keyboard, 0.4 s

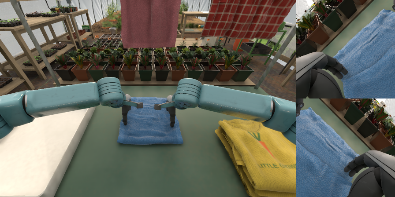R 99 419 379, 0 100 -5, 0 5 100, 81, tips 15 -2 124, 21 95 126, 4 95 125. L -95 419 386, 0 100 -4, 0 -4 -100, 75, tips 15 -2 124, 21 -92 125, 4 -92 125. Base. Head 0 40. Camera 449, 0 64 77, 100 0 0

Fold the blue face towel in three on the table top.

R> f3 x1 L> f3
